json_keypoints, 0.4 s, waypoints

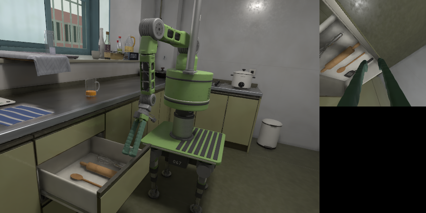R 183 576 218, 1 57 -82, -89 38 26, 44. Camera -270 1359 739, 35 -90 -27, -92 -38 8
{"arm": {"points": [181.3, 507.4, 316.7, 211.1, 563.9, 210.1, 154.1, 588.7, 226.7]}}

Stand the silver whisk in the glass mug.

{"arm": {"points": [207.7, 505.4, 317.6, 233.0, 543.6, 202.1, 186.0, 582.5, 222.6]}}
